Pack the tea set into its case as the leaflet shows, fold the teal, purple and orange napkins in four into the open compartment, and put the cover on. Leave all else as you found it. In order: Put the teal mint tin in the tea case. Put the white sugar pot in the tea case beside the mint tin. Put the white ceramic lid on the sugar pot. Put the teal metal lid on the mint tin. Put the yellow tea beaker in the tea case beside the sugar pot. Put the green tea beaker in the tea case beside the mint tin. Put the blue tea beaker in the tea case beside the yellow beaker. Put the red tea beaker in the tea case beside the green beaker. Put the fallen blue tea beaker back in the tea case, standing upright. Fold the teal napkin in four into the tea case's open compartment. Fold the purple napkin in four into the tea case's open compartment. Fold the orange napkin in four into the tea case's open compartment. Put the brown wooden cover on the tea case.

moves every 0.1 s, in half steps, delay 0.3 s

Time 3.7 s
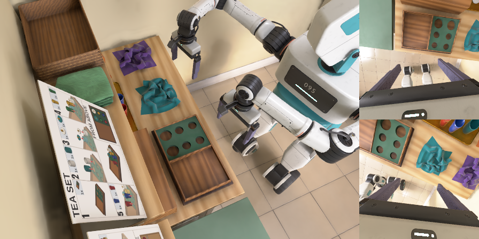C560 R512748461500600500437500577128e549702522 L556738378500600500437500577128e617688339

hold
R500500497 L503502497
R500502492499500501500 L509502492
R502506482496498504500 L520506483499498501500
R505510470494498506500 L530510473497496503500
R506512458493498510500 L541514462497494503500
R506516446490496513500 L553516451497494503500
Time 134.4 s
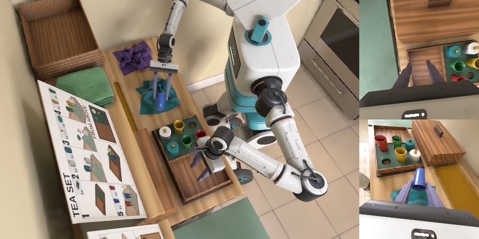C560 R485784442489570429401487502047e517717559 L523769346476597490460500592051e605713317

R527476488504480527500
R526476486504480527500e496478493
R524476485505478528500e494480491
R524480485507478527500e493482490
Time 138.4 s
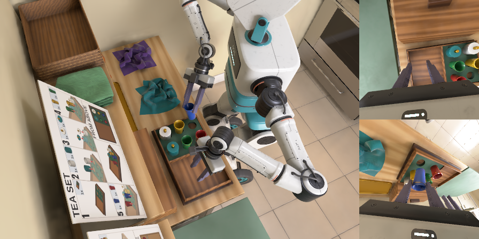C560 R518771419475575439574474438047e510679518 L523769346476597490460500592051e605713317

R509508492510480516500
R506512492507484513500
R506516492503490509500
R506520492501494504500
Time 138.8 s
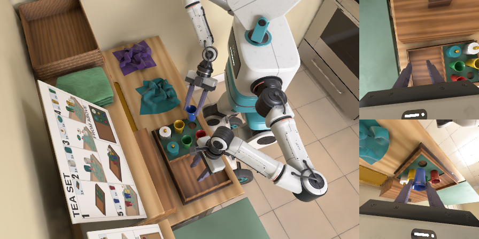C560 R519773417474576441587492451047e513674510 L523769346476597490460500592051e605713317

R504522493501498501500
R504522493
R504520493
R501516496
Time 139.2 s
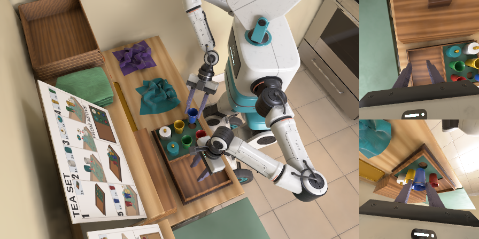C560 R521776415474576441591500459047e513675505 L523769346476597490460500592051e605713317

R500512497
R500506497
R501502499
hold
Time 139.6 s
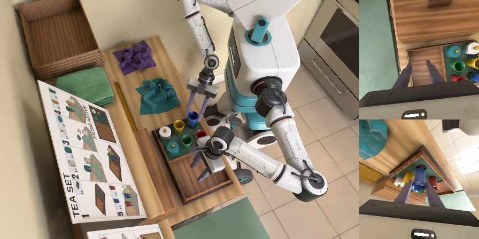C560 R521780414473577441591500459047e511679502 L523769346476597490460500592051e605713317

hold
R500500500
R500502500
R500504500
R503506500
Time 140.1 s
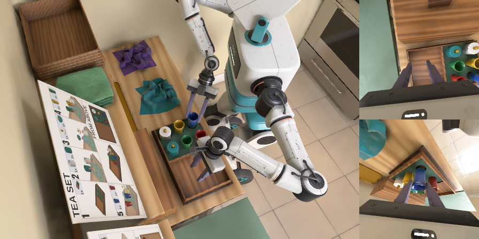C560 R521781413473576441591500459047e510680501 L523769346476597490460500592051e605713317

R504508499
R503510500
R500510500
R500512500
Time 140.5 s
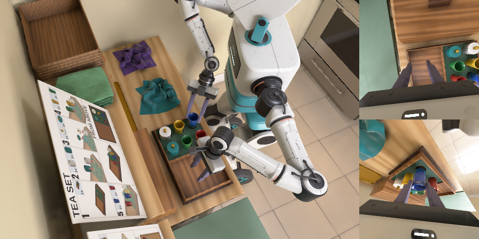C560 R522782413474576441591500459047e510681501 L523769346476597490460500592051e605713317

R500512500
R500512500
R500510500
R500510500
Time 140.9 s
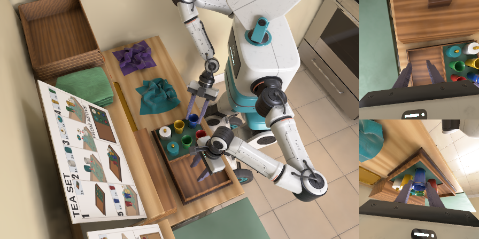C560 R522785413473576441591500459047e509683500 L523769346476597490460500592051e605713317

R500510500
R500506500
R500502500
hold
